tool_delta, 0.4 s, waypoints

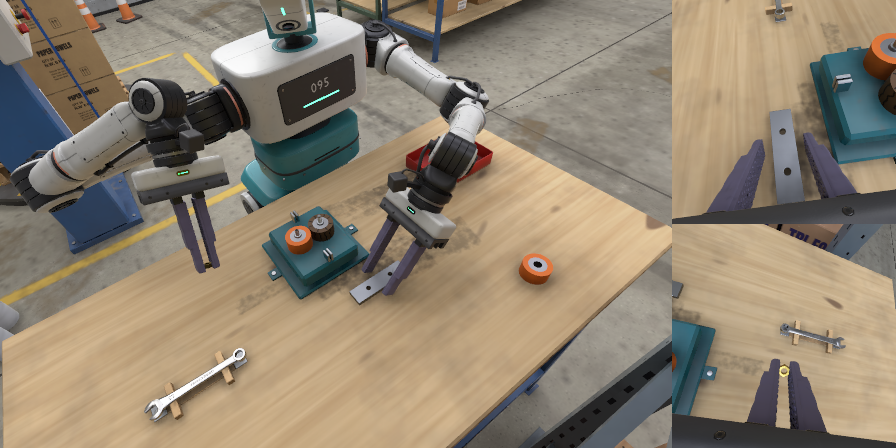R -264 469 362, 9 85 -52, -80 -25 -55, 12. L 23 587 392, -49 81 -33, -56 0 83, 52. Camera 1488, -7 74 67, 99 10 0

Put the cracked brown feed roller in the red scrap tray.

R500500500500500500488 L531509461501500498500
